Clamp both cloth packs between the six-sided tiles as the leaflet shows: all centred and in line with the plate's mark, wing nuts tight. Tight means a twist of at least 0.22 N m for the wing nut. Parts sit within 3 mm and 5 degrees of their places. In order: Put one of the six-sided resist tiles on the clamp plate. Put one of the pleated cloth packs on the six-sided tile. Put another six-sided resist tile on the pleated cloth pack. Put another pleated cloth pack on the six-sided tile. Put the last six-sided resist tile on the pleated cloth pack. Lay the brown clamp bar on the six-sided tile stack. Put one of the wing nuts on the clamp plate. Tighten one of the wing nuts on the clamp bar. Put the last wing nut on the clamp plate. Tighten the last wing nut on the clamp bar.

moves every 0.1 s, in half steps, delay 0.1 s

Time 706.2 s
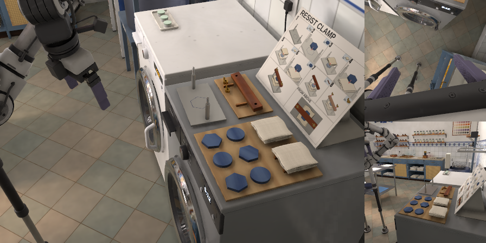C541 R444627420516598513572498431110e420598497

hold
B502502500
B508509500
B516518500
B525526500
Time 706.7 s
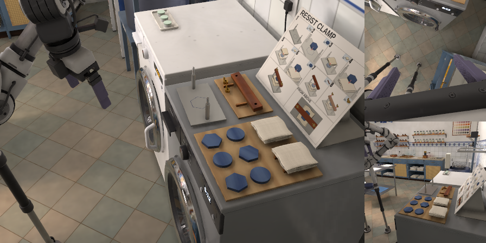C541 R445627421516598513572498431110e421598498

B531533501
B535537501
B537540501
B537540500
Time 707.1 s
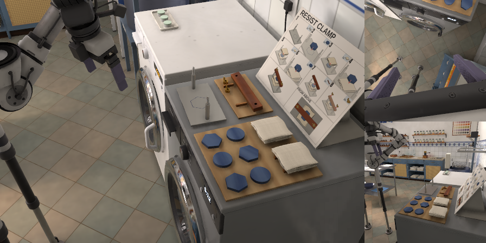C541 R453627439516598513572498431110e428598513

B535537500
B530532500
B524526501
B517519501
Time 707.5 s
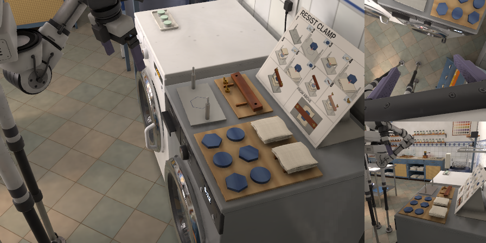C541 R461627458516598513572498431110e436598533

B509509500
hold
hold
hold
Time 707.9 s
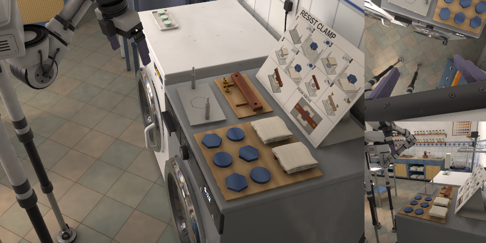C541 R463627462516598513572498431110e439598539

hold
hold
hold
R510514502501504497464
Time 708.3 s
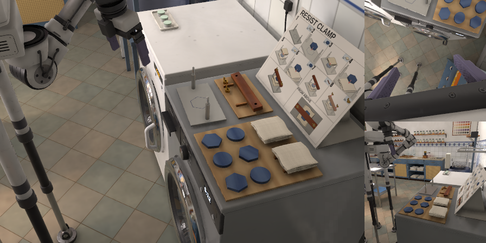C541 R463627462516598513572498431110e439598539

R524530504504508494500
R543554506505514488500
R557570508508520485500
R567584509511524481500e525544514
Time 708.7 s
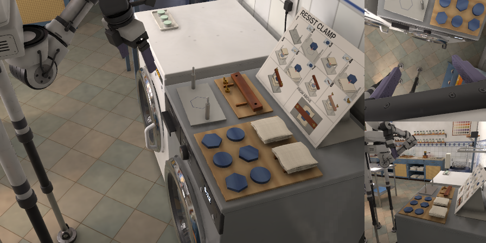C541 R469635462522597514567496426096e440600540

R571590509513526480500
R575594508512528479500
R576594509510528479500
R574594510510528479500
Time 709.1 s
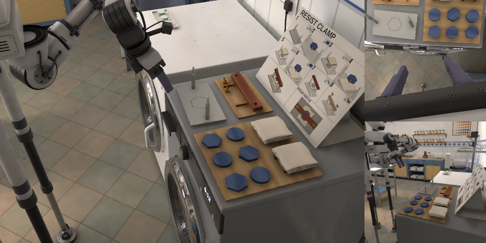C541 R484653464537591516552494415074e445609542

R576592509512526479500
R576592509511526477500
R575592508510528479500
R573592509510528479500
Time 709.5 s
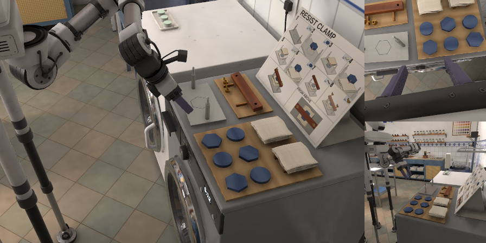C541 R499672466552584515534495406074e448617545

R571588508510526479500
R562578508509522482500
R550564507508518485500
R536546505505514488500
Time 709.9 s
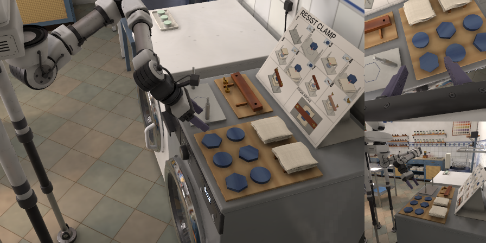C541 R512689467564576510517499402074e451626547

R526530503503510492500
R514514502
hold
hold
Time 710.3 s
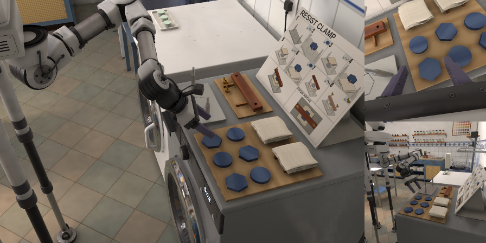C541 R517695468568573508512500401074e452630547

R504510498
R508522498
R513536498500498500500
R513542498
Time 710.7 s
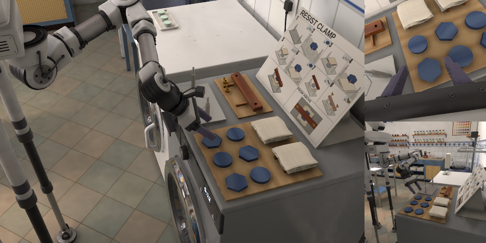C541 R518697468568573508512500401074e453632547

R512540496
R506536499
R504528498
R502522499
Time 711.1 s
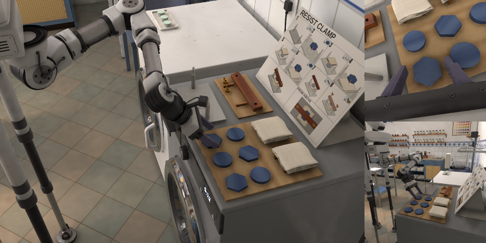C541 R520705468568573509513500401074e455637546

hold
hold
hold
R500500500501500497469
hold
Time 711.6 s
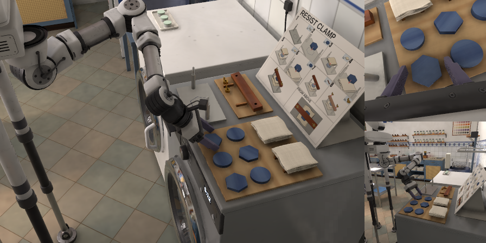C541 R520707467568573508513500401074e456639545

R500500500500500500500
hold
hold
hold
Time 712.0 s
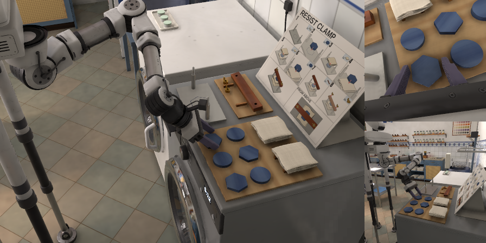C541 R520707467569572509513500401057e456639545

hold
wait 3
R500486500
R500466500500504500500
R500438500500508500500
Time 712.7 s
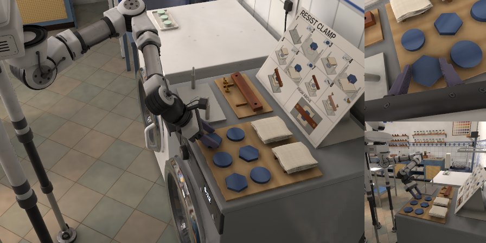C541 R520705467569572509512500401056e456639546

R498418501500510500500e473446513
R497402508500512500500
R492398520500514500500
R484416550500516500500
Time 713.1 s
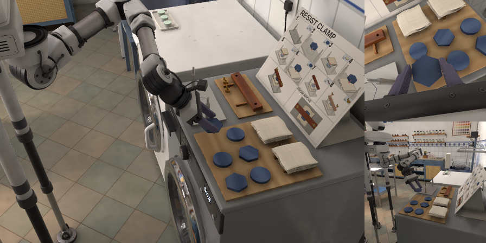C541 R519689468569572503505500400056e450629549

R477440576500516500500
R472470596500516500500
R469488604500514500500
R469500609500514500500e374514566
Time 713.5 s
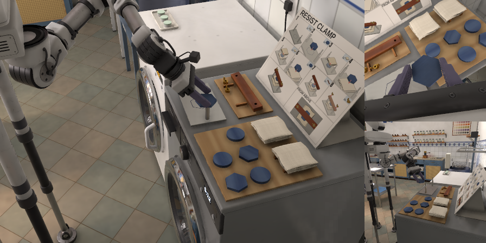C541 R514678484569572495493500400056e432624562

R469502609500512500500e374514556
R470508606502514499500e376516543
R470518602500514500500
R473540589500514500500
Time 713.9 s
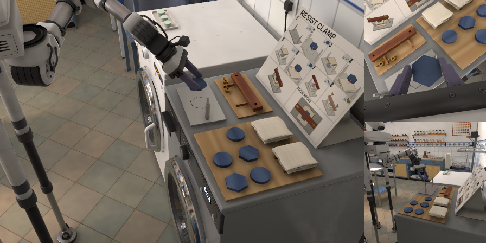C541 R508679505569572489484500401056e407627574

R478560573500514500500
R484570546500512500500
R493566526501510502500
R496552511
